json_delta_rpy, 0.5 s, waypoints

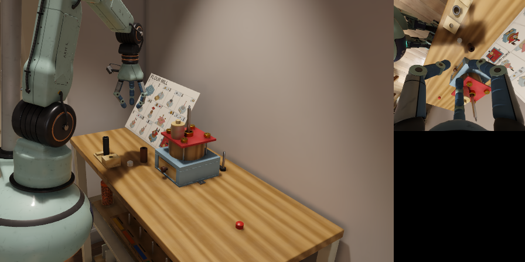R 319 210 257, 0 -2 -100, 100 4 0, 41, tips 0 -28 146, 25 14 147, -25 14 147. Base. Camera -203 -941 641, 54 76 -36, 82 -57 5

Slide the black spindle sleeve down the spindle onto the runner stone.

{"arm": {"position": {"x": -67.3, "y": 84.5, "z": -52.8}, "rotation": {"roll": 0.9, "pitch": 0.4, "yaw": 0.7}, "thumb": {"thumb_x": 0.0, "thumb_y": -0.1, "thumb_z": 0.0}, "index": {"index_x": -0.1, "index_y": -0.2, "index_z": -0.8}, "middle": {"middle_x": 0.1, "middle_y": 0.1, "middle_z": -0.1}}, "base": {"forward": -0.1, "left": 0.1, "turn_left": 0.0}}
